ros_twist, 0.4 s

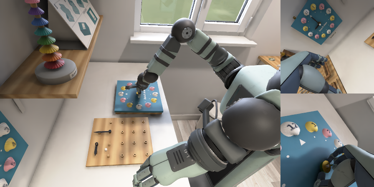R 450 -374 35, 0 5 -100, -12 -99 -5, 16, tips 15 19 91, 14 59 91, 5 37 56, -8 36 49. L 527 195 334, 0 0 -100, -100 0 0, 81, tips 13 10 103, 18 -89 104, 3 -89 105, -11 -90 102. Base. Camera 615 303 672, -19 -72 -67, -98 19 7

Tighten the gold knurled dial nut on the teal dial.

right_twist: {linear: {x: 0.001, y: -0.002, z: -0.001}, angular: {x: -0.01, y: -0.07, z: 1.93}}
right_gripper: {position: 0.016}
right_thumb: {thumb_x: -0.003, thumb_y: 0.001, thumb_z: 0.000}
right_index: {index_x: 0.000, index_y: 0.000, index_z: 0.000}
right_middle: {middle_x: 0.000, middle_y: -0.001, middle_z: 0.007}
right_ring: {ring_x: 0.000, ring_y: -0.001, ring_z: 0.009}
left_twist: {linear: {x: 0.000, y: 0.001, z: 0.000}, angular: {x: 0.00, y: 0.00, z: 0.00}}
left_gripper: {position: 0.081}
left_thumb: {thumb_x: 0.000, thumb_y: 0.000, thumb_z: 0.000}
left_index: {index_x: 0.000, index_y: 0.000, index_z: 0.000}
left_middle: {middle_x: 0.000, middle_y: 0.000, middle_z: 0.000}
left_ring: {ring_x: 0.000, ring_y: 0.000, ring_z: 0.000}
cmd_vel: {linear: {x: 0.000, y: 0.000}, angular: {z: 0.000}}
